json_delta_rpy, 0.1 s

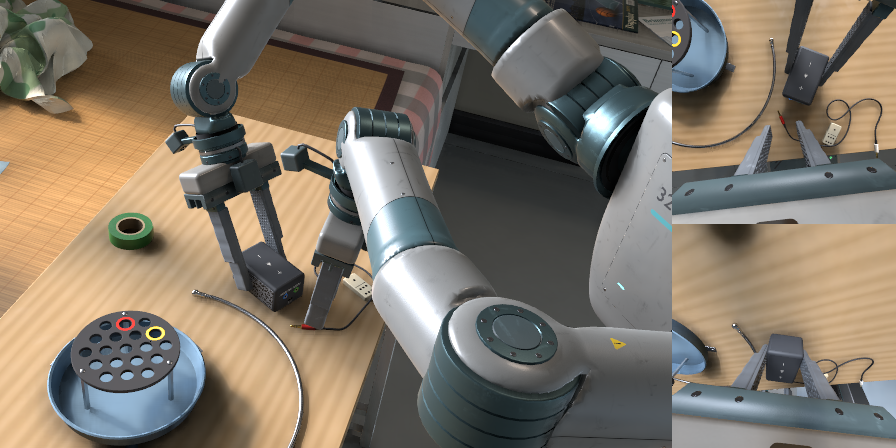R 437 -387 23, -15 48 -87, -95 -31 0, 55. L 402 -277 51, 9 -9 -99, -69 -73 1, 45. Camera 793 316 755, -43 -65 -63, -88 47 12

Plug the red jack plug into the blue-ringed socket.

{"right": {"grip": 0.35}, "left": {"position": {"x": 0.2, "y": -0.6, "z": -2.8}, "rotation": {"roll": 0.6, "pitch": 0.7, "yaw": 2.2}, "grip": 0.27}}
